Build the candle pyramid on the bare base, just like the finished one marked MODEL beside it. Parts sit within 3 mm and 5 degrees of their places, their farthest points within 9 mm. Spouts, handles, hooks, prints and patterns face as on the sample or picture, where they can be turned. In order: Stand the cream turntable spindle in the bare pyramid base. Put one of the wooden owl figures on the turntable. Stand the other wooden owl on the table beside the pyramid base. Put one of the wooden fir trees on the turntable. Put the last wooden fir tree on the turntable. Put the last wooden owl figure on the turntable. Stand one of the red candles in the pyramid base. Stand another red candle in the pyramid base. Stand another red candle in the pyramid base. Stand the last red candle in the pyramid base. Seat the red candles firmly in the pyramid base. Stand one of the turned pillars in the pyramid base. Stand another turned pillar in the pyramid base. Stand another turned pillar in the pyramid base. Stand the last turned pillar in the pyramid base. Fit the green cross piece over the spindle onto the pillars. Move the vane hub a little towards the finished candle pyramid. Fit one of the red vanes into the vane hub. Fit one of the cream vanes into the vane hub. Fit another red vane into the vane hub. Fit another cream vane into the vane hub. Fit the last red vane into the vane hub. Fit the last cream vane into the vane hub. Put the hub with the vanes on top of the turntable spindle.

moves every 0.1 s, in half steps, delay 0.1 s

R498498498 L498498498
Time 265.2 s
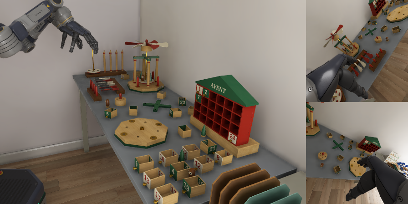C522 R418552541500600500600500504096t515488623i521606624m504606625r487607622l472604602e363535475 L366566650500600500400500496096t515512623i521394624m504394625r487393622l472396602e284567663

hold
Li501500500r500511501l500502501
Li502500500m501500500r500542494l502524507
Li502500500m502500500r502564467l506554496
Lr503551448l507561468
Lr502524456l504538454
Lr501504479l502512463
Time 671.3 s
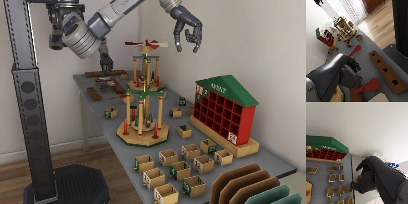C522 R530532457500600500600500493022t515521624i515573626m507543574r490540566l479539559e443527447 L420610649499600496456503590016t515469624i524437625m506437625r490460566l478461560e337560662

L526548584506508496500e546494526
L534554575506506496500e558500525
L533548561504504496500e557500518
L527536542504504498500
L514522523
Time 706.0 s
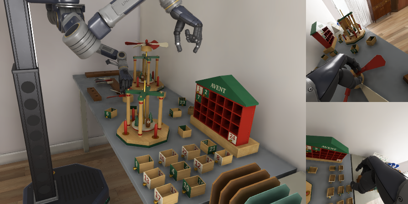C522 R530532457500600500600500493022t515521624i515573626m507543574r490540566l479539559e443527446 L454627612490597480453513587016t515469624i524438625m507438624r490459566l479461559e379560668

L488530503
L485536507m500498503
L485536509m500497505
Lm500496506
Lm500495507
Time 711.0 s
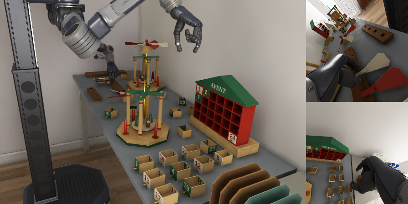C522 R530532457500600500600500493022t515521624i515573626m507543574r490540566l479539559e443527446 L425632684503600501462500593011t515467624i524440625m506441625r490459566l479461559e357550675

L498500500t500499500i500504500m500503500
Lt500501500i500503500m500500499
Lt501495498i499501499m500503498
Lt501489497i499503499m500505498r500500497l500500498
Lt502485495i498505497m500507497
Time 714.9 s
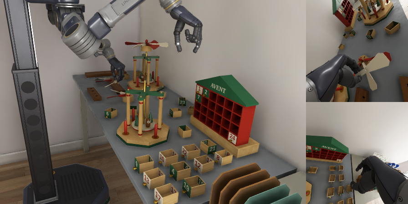C522 R530532457500600500600500493022t515521624i515573626m507543574r490540566l479539559e443527446 L446611623500600509412495547007t514465624i523443625m506443625r490457556l478458551e357552674

L531494440504464496500
L531496438504462496500
L533500440502462494500
L534510446500466496500
L537534467492474495500
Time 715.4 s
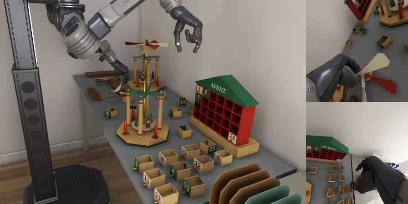C522 R531532457500600500600500493022t515521624i515573626m507543574r490540566l479539559e443527446 L455611606499599511401498514007t514465624i523443625m506443625r490457556l478458551e371573658

L539558491484484495500
L529556510482494495500
L517540517486500495500
L507522513
hold
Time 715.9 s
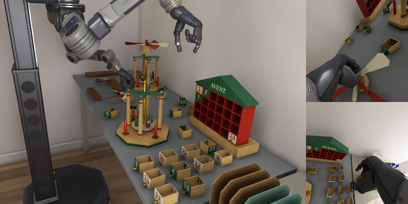C522 R530532457500600500600500493022t515521624i515573626m507543574r490540566l479539559e443527446 L463623604501600500400501504007t514465624i523443625m506443625r490457556l478458551e371579650

hold
hold
L496500502498498498500
L496504504
L496506502498498500500
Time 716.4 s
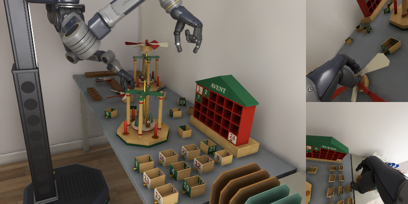C522 R530532457500600500600500493022t515521624i515573626m507543574r490540566l479539559e443527446 L464623604502600499400503504007t514465624i523443625m506443625r490457556l478458551e370579650

L498508502
L498510502
L498510502
hold
hold
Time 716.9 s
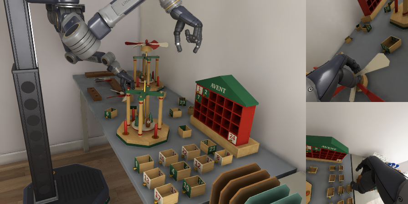C522 R530532457500600500600500493022t515521624i515573626m507543574r490540566l479539559e443527446 L463626604502600498400502503007t514465624i523443625m506443625r490457556l478458551e370579649

L496500500
hold
Lt500485495i499508497m499508497
L498506502t502477491i498512495m499512495
L498512502t502475490i498513494m499513494
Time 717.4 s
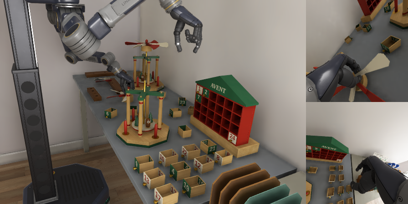C522 R530532457500600500600500493022t515521624i515573626m507543574r490540566l479539559e443527446 L463626604502600498400502503007t514465624i523443625m506443625r490457556l478458551e369579649

L498514502498500500500
L496514504t503474490
Lt503474489i498512495
L498504502
hold
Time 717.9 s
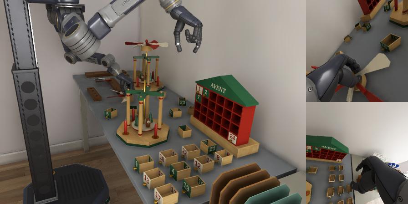C522 R530532457500600500600500493022t515521624i515573626m507543574r490540566l479539559e443527446 L463629605502600498400502503006t514465624i524444625m506443625r490457556l478458551e369579649

hold
L498500500500496500500
L498500500500494500500
L498498500498496498500
Lt502481493i498509497m500510495
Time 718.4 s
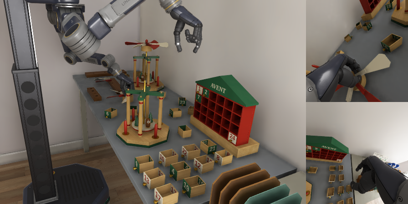C522 R530532457500600500600500493022t515521624i515573626m507543574r490540566l479539559e443527446 L463629604502600498400502500006t514464624i524444625m506443626r490457556l478458551e368580647

Lt501493498i499503499m500504498
L498500500500500500500t500501500i500499500m500499500
Lt500502500i500498500m499498500
L498500502t500503500i500497500m500497500
Li500497500m500497500
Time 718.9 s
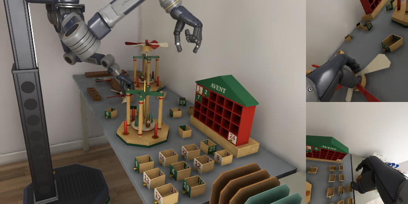C522 R530532457500600500600500493022t515521624i515573626m507543574r490540566l479539559e443527447 L463629604503600497400503500011t514467624i524442625m506441626r490457556l478458551e368580647

Lt500502500
Li500498500m500498500r500502502l500501501
L498496502t501500500r500501504l501502505
L496482502498500498500l500501504
L492470501496500498500i499499500r500501506l500501503
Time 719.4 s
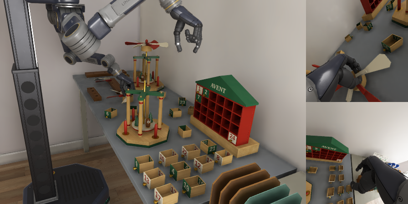C522 R530532457500600500600500493022t515521624i515573626m507543574r490540566l479539559e443527446 L463629605503600497400503500016t514469624i524439625m506438626r490459559l478460554e368580647

L484478503488502493500l500500502
L478492502479502488500r500501505
L478498502481502488500r500500502l501500502
L482500503487502491500r500500502
L490500501492502495500l500500502
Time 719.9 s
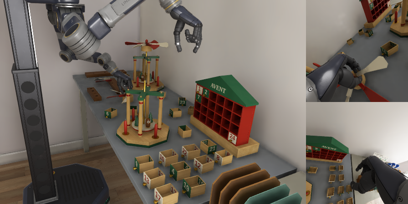C522 R530532457500600500600500493022t515521624i515573626m507543574r490540566l479539559e443527446 L460625604511598484401511500016t515469624i523438625m506438626r490460565l478460557e360577651

Ll500500502
hold
hold
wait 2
L498498502
L498498502
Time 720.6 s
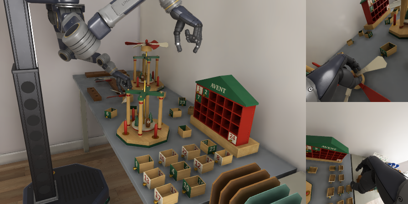C522 R530532457500600500600500493022t515521624i515573626m507543574r490540566l479539559e443527446 L459625605512598482401512501016t515469624i523438625m506438626r490460566l478460559e358576653

hold
hold
L496510500
L496522498
L496526498500498500500
L494524500m501499500
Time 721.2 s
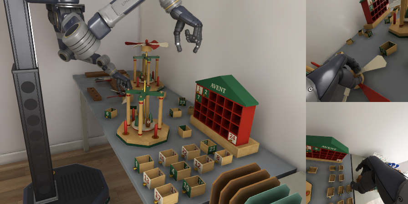C522 R530532457500600500600500493022t515521624i515573626m507543574r490540566l479539559e443527446 L459627604512598482401513501015t515469624i523438625m506439625r490460566l478460559e358576652

L492524499
Lm501498502
Lm500498503
Lm500497504
L492516499m500497505
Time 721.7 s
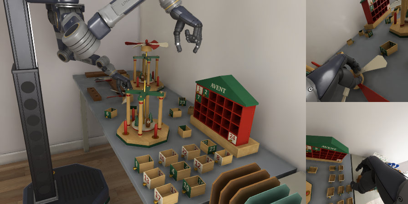C522 R530532457500600500600500493022t515521624i515573626m507543574r490540566l479539559e443527447 L459628604514597482401514500015t515469624i523438625m506439622r490460566l478460559e357577651

L494502502
L496488502m501496505
L498478502
L498472502m500499501
L496480500m499502498
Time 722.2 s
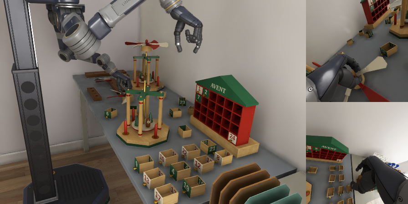C522 R531532457500600500600500493022t515521624i515573626m507543574r490540566l479539559e443527447 L459624604512598482401512500017t515469624i523438625m507435628r490460566l478460559e358577652

hold
hold
hold
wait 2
L498474504500506500500
L498446506502510500500
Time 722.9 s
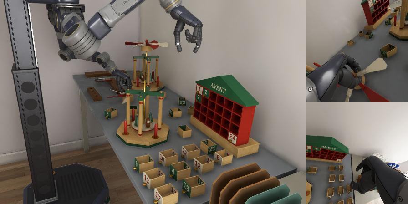C522 R530532457500600500600500493022t515521624i515573626m507543574r490540566l479539559e443527446 L459623604512598482401512500016t515469624i523438625m506437626r490460566l478460559e358576652

L495422510504514500500
L495406512504516502500e534450557
L495398512504518502500e539440561
L493400512502520500500
L486406525504522502500
